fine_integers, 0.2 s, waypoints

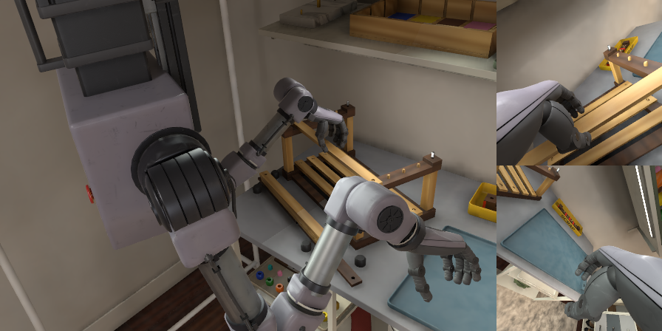R 420 -343 275, 7 -36 -93, 98 18 0, 52, tips 15 13 125, 24 80 126, 5 80 126, -14 80 122, -35 81 110. L 575 250 215, 5 -9 -99, -100 0 -5, 36, tips 15 -21 124, 23 -72 126, 5 -72 126, -13 -72 122, -33 -69 109. Base. Camera -58 -761 924, 28 79 -54, 91 -40 -11
42019,-34324,27490,18073,21757,-3469,5218,1532,1315,12462,2351,8031,12564,500,8035,12572,-1375,8021,12176,-3516,8088,10957,57535,25013,21468,21970,-22046,1554,3604,1484,-2135,12408,2275,-7239,12596,500,-7238,12572,-1302,-7218,12176,-3263,-6882,10938,0,0,0

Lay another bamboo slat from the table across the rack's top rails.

42044,-34324,27522,18070,21754,-3469,5254,1540,1322,12462,2398,8075,12564,500,8040,12568,-1404,8036,12179,-3490,8110,10955,56849,24935,23154,21964,-22042,1550,3680,1489,-2047,12420,2333,-7303,12595,500,-7184,12570,-1267,-7275,12172,-3360,-7368,10938,16,22,0
